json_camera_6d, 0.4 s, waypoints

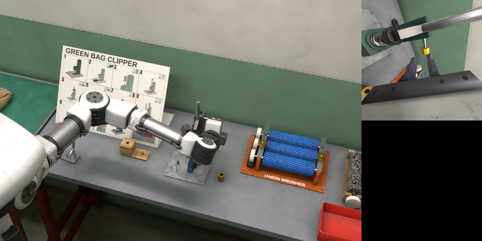R 125 20 1622, 25 -32 91, 13 -92 -36, 26. Base. Camera 1291, 1 -73 -69
{"arm": {"position": [0.125, 0.020, 1.622], "rotation": [-0.958, -0.210, 0.193, 0.130, -0.924, -0.361], "gripper": 0.026}, "base": [0.000, 0.000, 0.000]}

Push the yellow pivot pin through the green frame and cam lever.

{"arm": {"position": [0.123, 0.024, 1.625], "rotation": [-0.959, -0.210, 0.192, 0.130, -0.924, -0.360], "gripper": 0.026}, "base": [0.000, 0.000, 0.000]}
